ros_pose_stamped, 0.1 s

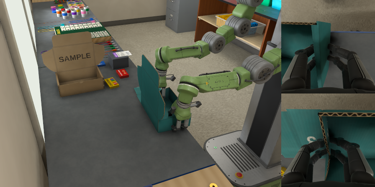R 621 -126 779, 15 0 -99, 0 100 0, 0, tips 18 -4 145, 18 10 142, -18 7 142, -18 -8 143. L 619 112 788, 0 -26 -97, 3 97 -26, 3, tips 19 4 142, 18 -15 143, -18 -15 143, -18 4 142. Base. Camera 1081 884 1534, -29 -79 -55, -94 35 0
right_pose: {position: {x: 0.6212, y: -0.1260, z: 0.7789}, orientation: {x: 0.000, y: 0.997, z: -0.002, w: 0.076}}
right_gripper: {position: 0.0000}
right_thumb: {thumb_x: 0.0182, thumb_y: -0.0038, thumb_z: 0.1446}
right_index: {index_x: 0.0184, index_y: 0.0097, index_z: 0.1418}
right_middle: {middle_x: -0.0184, middle_y: 0.0066, middle_z: 0.1424}
right_ring: {ring_x: -0.0184, ring_y: -0.0077, ring_z: 0.1427}
left_pose: {position: {x: 0.6190, y: 0.1122, z: 0.7876}, orientation: {x: 0.015, y: 0.991, z: -0.130, w: 0.002}}
left_gripper: {position: 0.0027}
left_thumb: {thumb_x: 0.0186, thumb_y: 0.0037, thumb_z: 0.1417}
left_index: {index_x: 0.0184, index_y: -0.0150, index_z: 0.1431}
left_middle: {middle_x: -0.0184, middle_y: -0.0152, middle_z: 0.1434}
left_ring: {ring_x: -0.0184, ring_y: 0.0041, ring_z: 0.1416}
base: {forward: 0.0000, left: 0.0000, turn_left: 0.000}

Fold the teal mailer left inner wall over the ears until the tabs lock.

right_pose: {position: {x: 0.6184, y: -0.1256, z: 0.7661}, orientation: {x: 0.000, y: 0.997, z: -0.001, w: 0.076}}
right_thumb: {thumb_x: 0.0179, thumb_y: 0.0017, thumb_z: 0.1432}
right_index: {index_x: 0.0184, index_y: -0.0058, index_z: 0.1348}
right_middle: {middle_x: -0.0184, middle_y: -0.0040, middle_z: 0.1374}
right_ring: {ring_x: -0.0184, ring_y: 0.0052, ring_z: 0.1366}
left_pose: {position: {x: 0.6187, y: 0.1096, z: 0.7730}, orientation: {x: 0.015, y: 0.997, z: -0.074, w: -0.001}}
left_gripper: {position: 0.0000}
left_thumb: {thumb_x: 0.0186, thumb_y: -0.0153, thumb_z: 0.1287}
left_index: {index_x: 0.0184, index_y: 0.0170, index_z: 0.1241}
left_middle: {middle_x: -0.0184, middle_y: 0.0158, middle_z: 0.1244}
left_ring: {ring_x: -0.0184, ring_y: -0.0269, ring_z: 0.1196}
